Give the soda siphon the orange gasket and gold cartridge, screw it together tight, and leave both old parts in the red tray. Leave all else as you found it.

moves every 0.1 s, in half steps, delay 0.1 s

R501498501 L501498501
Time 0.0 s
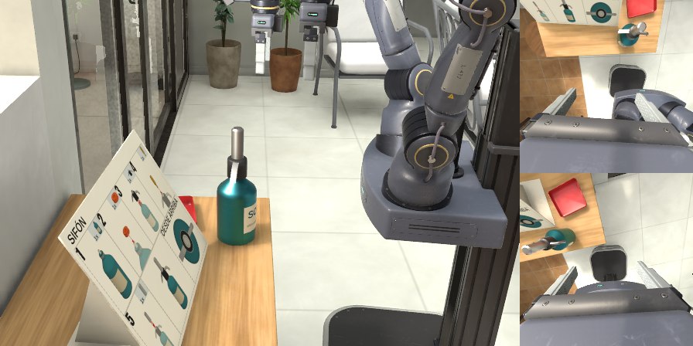C526 R505605618500600500511500599110e570548662 L527584538500600500511500599110e602546528

B500500502
B500498508
B500497517
B500495526
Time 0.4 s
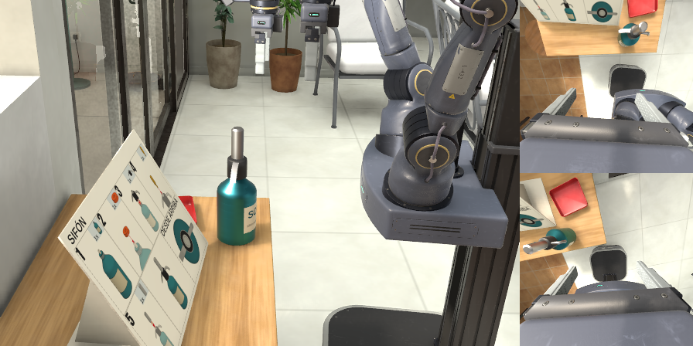C526 R505605616500600500508500600110e568548662 L529584536500600500509500600110e604546528

B500494534
B500492543
B500491549
B500490557
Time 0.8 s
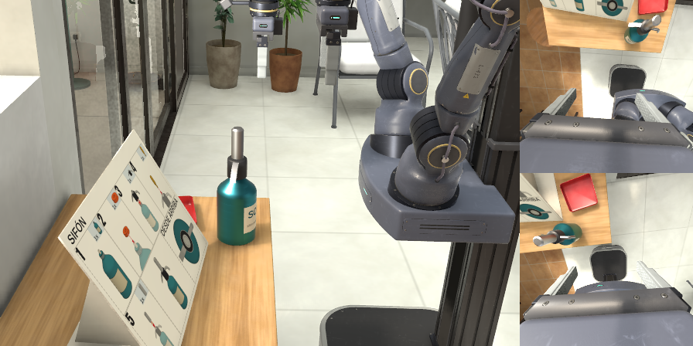C526 R504605606500600500496500600110e562548659 L538584530500600500497500600110e614546530

B501489563
B501487569
B501486574
B500486577
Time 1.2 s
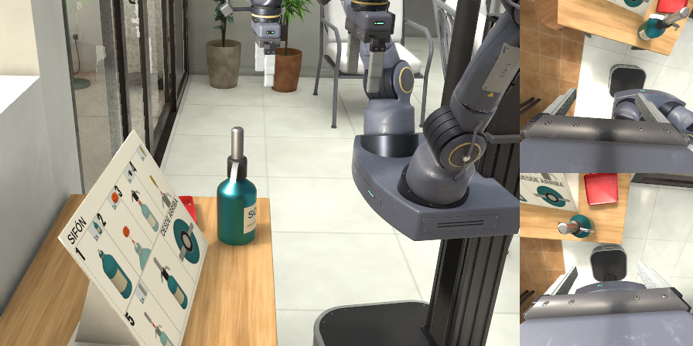C526 R506605589500600500477500597110e553549652 L554584521500600500477500597110e628546537

B500486581
B501485583
B501484586
B501484585
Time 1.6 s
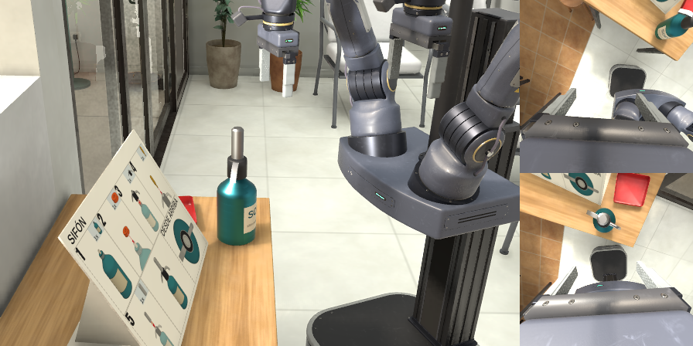C526 R514605570500600500454500589110e543549642 L577584515500600500454500589110e645546548

R502500504 B501485584
B501485585
B501486581
B500486576
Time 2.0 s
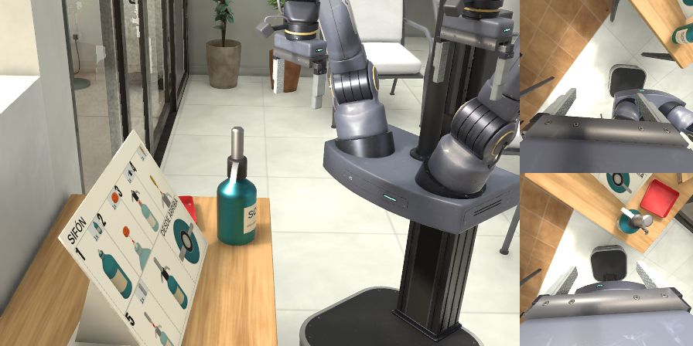C526 R526605552500600500434500575110e537548630 L600584515500600500434500575110e658546563

B500487573
B500487569
B501488564
B501490557
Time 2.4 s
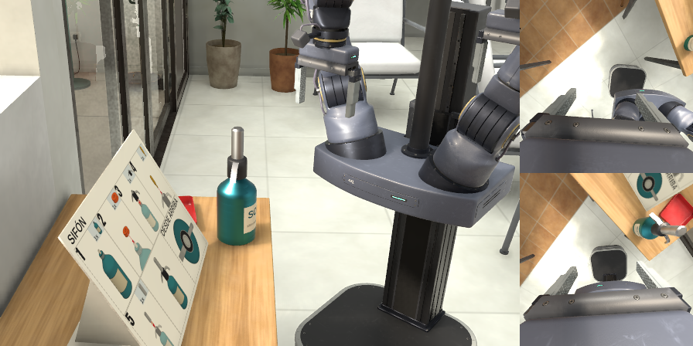C526 R539605541500600500420500560110e534548619 L619584519500600500420500560110e666546578

B500491550
B500493541
B500494535
B500495526
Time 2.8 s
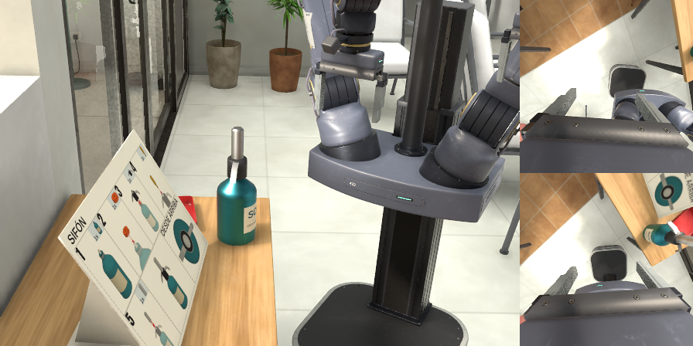C526 R548605535500600500413500549110e533548611 L631584524500600500413500549110e670546588

L500500503 B500496518
B500498508
hold
hold
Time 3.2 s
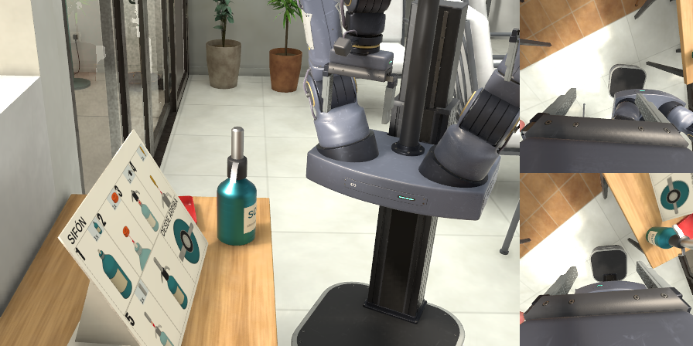C526 R550605533500600500411500546110e533548610 L633584525500600500411500546110e670546591

hold
L489506503492506503500
L473518502485512508500
L454530506475520512500
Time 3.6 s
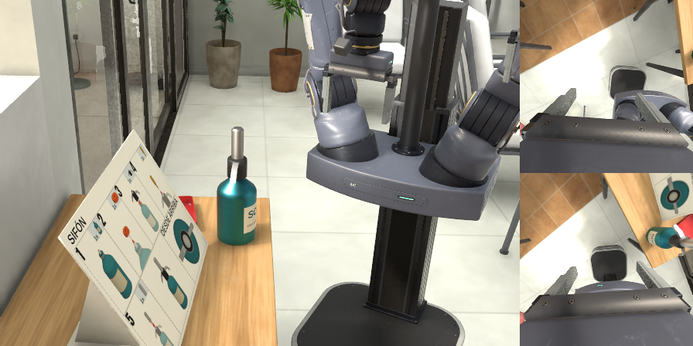C526 R550605533500600500411500546110e533548610 L631586525497600495413500550110e671546593

L437540506467526515500
L420550510460532520500
L410556512457536526500
L403558516460538528500
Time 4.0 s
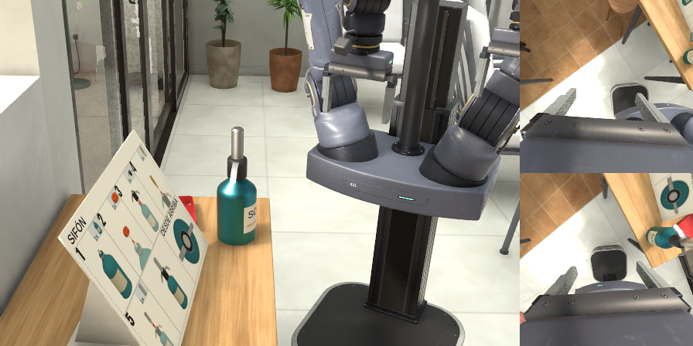C526 R550605534500600500411500546110e533548610 L615597526480594472426505567110e677549603

L400560519463536528500
L400560522467534527500
L399560529473534526500
L402558532480534525500
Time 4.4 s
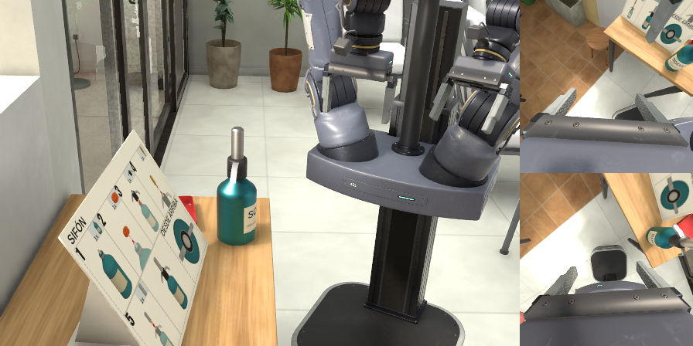C526 R550605533500600500411500546110e533549610 L594610531454579459444510582110e681551604

L402560535484532523500
L402564537488530522500
L402564540491530522500
L407562541497528521500
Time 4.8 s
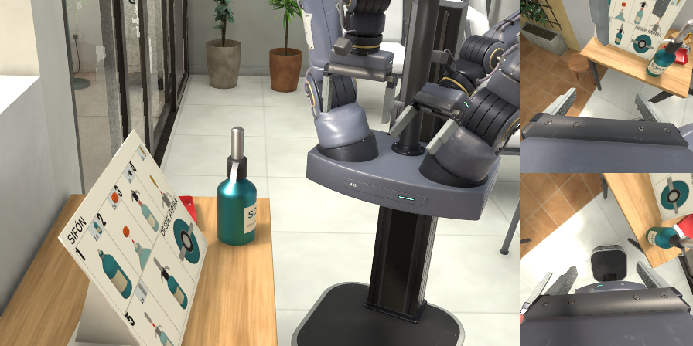C526 R550605533500600500411500546110e533548610 L574623538434567465462510592110e674547592

L408562543501526520500
L407564544502524518500
L407566547505522518500
L408568549505520518500
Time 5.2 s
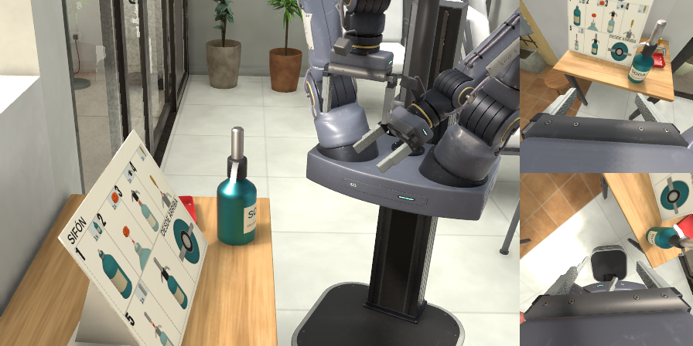C526 R550605533500600500411500546110e533548610 L555636547421557478477505597110e654545570

L411568548505518518500
L415568547503514517500
L417566545503512517500
L415568547502512515500e355572441
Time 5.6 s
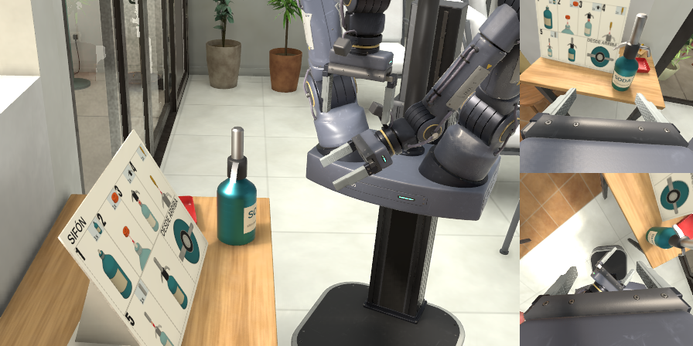C526 R550605533500600500411500546110e533548610 L537650556413547489487500599110e625554552

L417568545500512514500
L428564542499510513500
L440554535498506511500
L457538526496504507500
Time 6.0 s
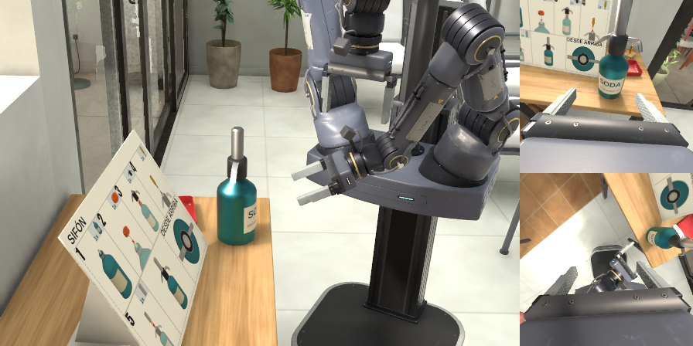C526 R550605533500600500411500546110e533548610 L522663565408539495494499600110e600569545

L472526518
L489512509499502501500
hold
L500498500
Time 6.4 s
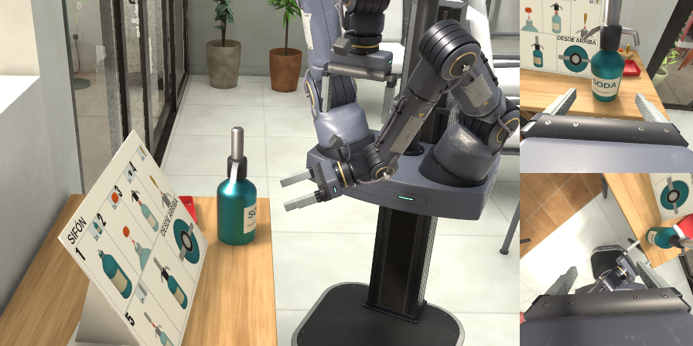C526 R550605534500600500411500546110e533548610 L518667567407537496496500600110e595574545

hold
R500498503500502500460 L499500501
R495490506500508500460 L487508502
R481482512500520500460 L470516500
